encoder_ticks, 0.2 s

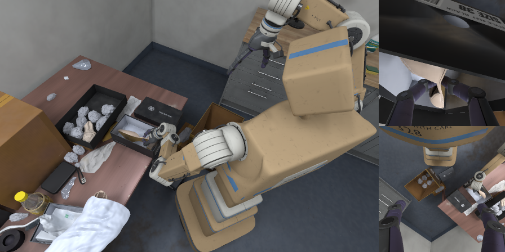R joints 157 -19 -131 55 77 100 -143, 257 40 650, 9 0 -100, 0 100 0, 126, tips 0 -74 146, 0 74 147. L joints 13 26 -42 81 28 -69 -12, 428 405 61, 40 45 -80, -86 48 -16, 1, tips 0 5 143, 0 -12 145. Torso joints 535. Camera -174 505 1082, 49 -32 -81, -38 -92 13
3837,1833,552,2670,2923,3190,422,126,0,-74,146,0,74,147,2192,2349,1575,2967,2371,1259,1911,1,0,5,143,0,-12,145,535

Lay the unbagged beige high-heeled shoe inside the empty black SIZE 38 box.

3837,1833,552,2671,2923,3190,422,126,0,-74,146,0,74,147,2191,2350,1576,2970,2371,1258,1911,5,0,8,143,0,-15,145,535
